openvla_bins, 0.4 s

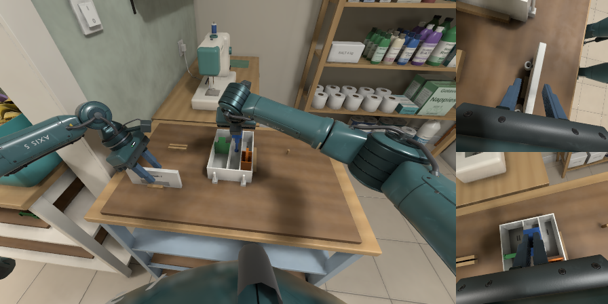R 32 -78 628, 8 19 98, 99 7 -9, 7. L -220 59 552, 42 69 59, -12 69 -72, 40. Base. Head 7 43. Camera 1278, 0 -73 -69

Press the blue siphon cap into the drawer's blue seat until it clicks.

128 133 133 126 129 129 0 128 128 128 128 128 128 92 128 128 128 128 128
